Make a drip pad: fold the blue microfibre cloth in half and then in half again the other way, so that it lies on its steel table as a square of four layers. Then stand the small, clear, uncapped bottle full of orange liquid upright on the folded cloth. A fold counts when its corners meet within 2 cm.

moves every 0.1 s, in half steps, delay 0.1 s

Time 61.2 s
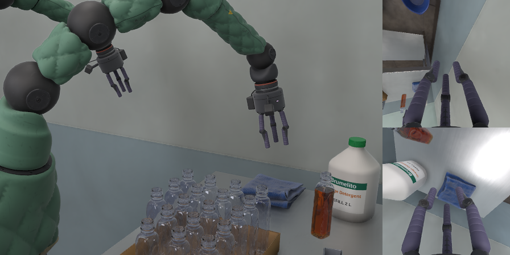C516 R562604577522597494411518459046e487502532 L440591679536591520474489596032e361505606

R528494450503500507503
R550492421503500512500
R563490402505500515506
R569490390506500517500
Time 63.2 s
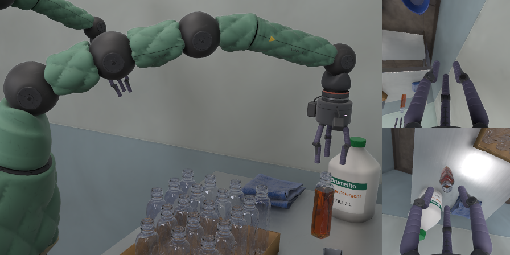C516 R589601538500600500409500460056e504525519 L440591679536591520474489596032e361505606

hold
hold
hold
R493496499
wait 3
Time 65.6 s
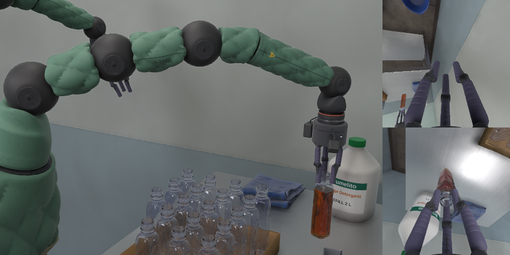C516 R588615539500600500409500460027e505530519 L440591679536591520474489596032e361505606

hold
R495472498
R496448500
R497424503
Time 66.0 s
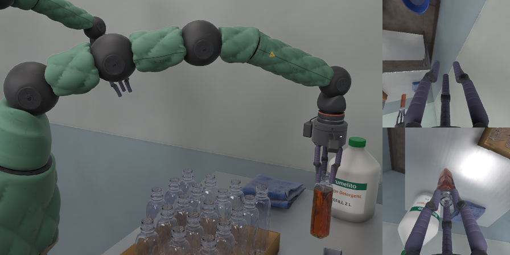C516 R588614539499600500409499460027e505530519 L440591679536591520474489596032e361505606

R491416510
R482428534
R475444562
R467468587
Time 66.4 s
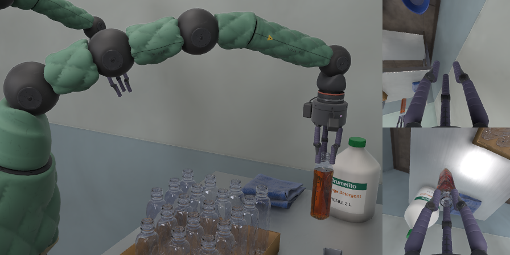C516 R586601544500600500409500460027e503522521 L440591679536591520474489596032e361505606

R463484600
R461492603
R460492606
R460492606
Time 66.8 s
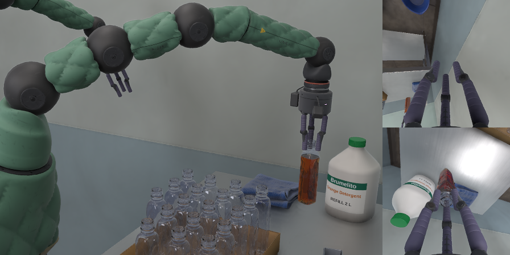C516 R580599562500600500409500460026e500520529 L440591679536591520474489596032e361505606

R460494606
R460494606
R460494606
R460494606
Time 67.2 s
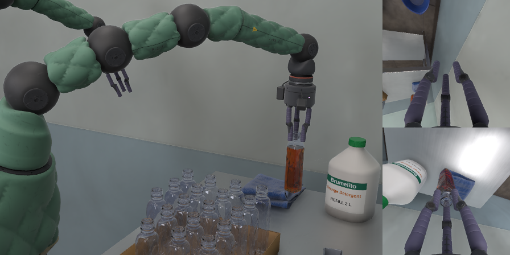C516 R574599580500600500409500460026e498522538 L440591679536591520474489596032e361505606

R459496604502500499500
R461502599
R464510591
R472524565
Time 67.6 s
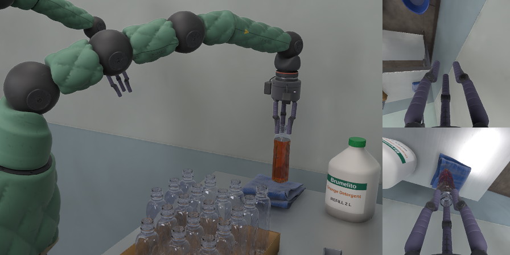C516 R568600598500600500409500460026e495528548 L440591679536591520474489596032e361505606

R481538537
R490542511
R494538501
R494528496
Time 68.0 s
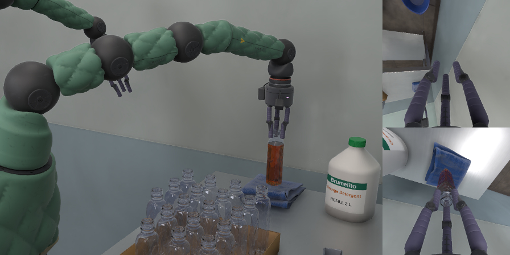C516 R566607603500600500409500460026e495533552 L440591679536591520474489596032e361505606

R494522496
hold
hold
hold
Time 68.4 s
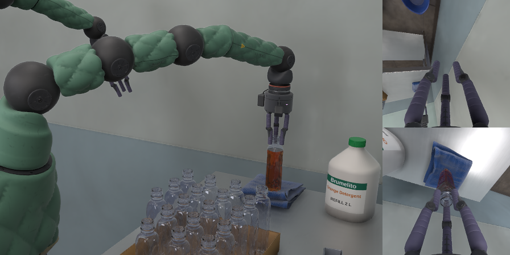C516 R566611603500600500409500460026e495535552 L440591679536591520474489596032e361505606

hold
hold
hold
R496496495
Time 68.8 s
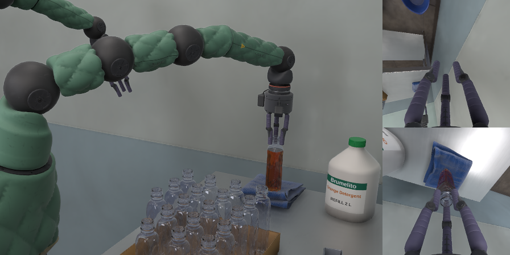C516 R566611603500600501409500460026e495535552 L440591679536591520474489596032e361505606

hold
hold
R494498496500500500510
R494498496500500500505
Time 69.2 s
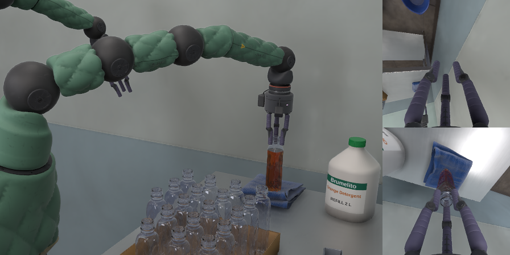C516 R566611603500600501409500460026e495535552 L440591679536591520474489596032e361505606

hold
hold
hold
hold
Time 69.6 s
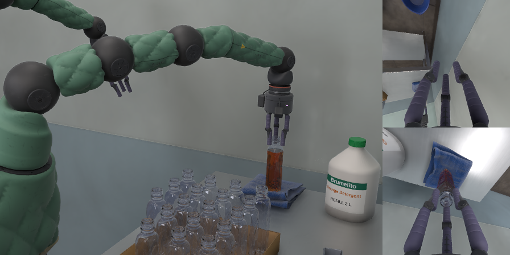C516 R566611603500600501409500460032e495535551 L440591679536591520474489596032e361505606

hold
hold
hold
R495494498499500498511
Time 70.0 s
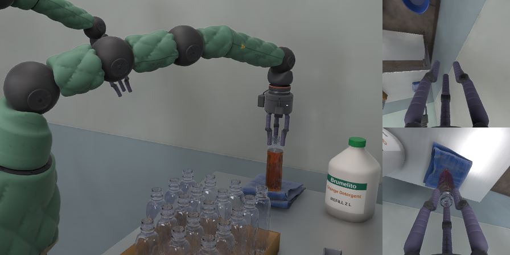C516 R566611603500600500409500460032e495535552 L440591679536591520474489596032e361505606

R495492498499500498519
R495490498
R495488498500500500521
R494472496
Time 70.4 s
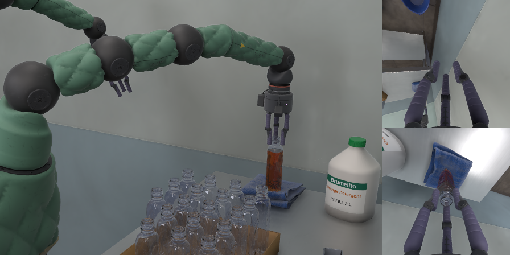C516 R566610603500600500409500460037e495534552 L440591679536591520474489596032e361505606

R494456496500500500519
R493438494
R488432492500500500506
R470432483
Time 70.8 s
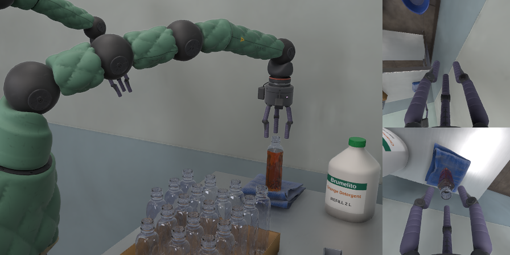C516 R566602602500600500409500460062e495530551 L440591679536591520474489596032e361505606

R451438469500500500505
R433444458
R423448451500500500503
R429456453
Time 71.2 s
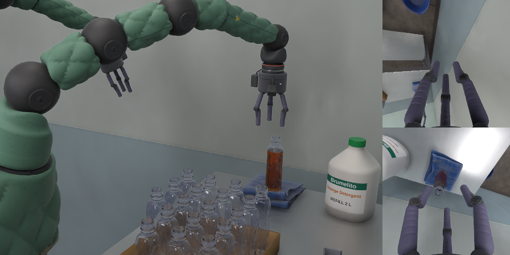C516 R559594598501600500409501460069e491516545 L440591679536591520474489596032e361505606

R439464461
R460476474
hold
hold
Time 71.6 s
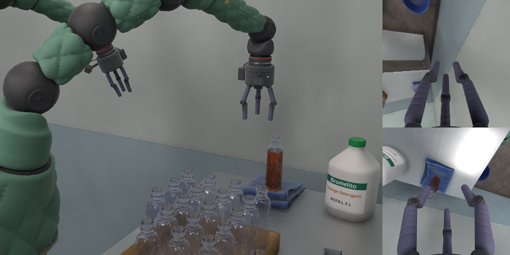C516 R549589592501600500409501460070e485501537 L440591679536591520474489596032e361505606

hold
hold
hold
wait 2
R498494501
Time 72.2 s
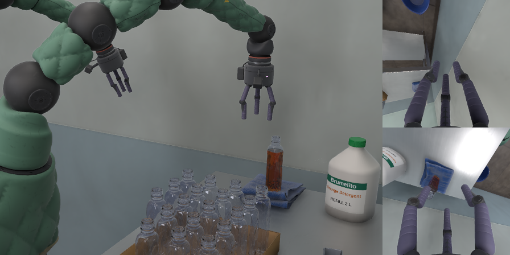C516 R549589592500600500409500460070e485501537 L440591679536591520474489596032e361505606

hold
hold
hold
hold
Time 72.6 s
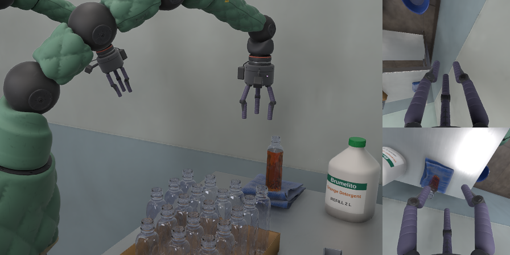C516 R549588592500600500409500460070e485501537 L440591679536591520474489596032e361505606

hold
hold
hold
hold
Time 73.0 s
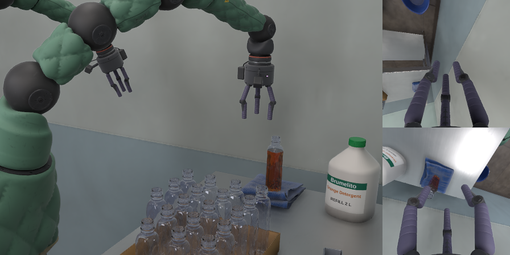C516 R549588592500600500409500460070e485501537 L440591679536591520474489596032e361505606

hold
hold
hold
hold
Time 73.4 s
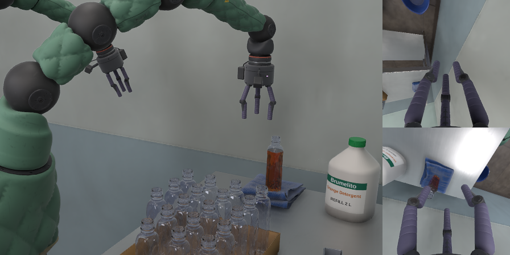C516 R549588592500600500409500460070e485501537 L440591679536591520474489596032e361505606

done
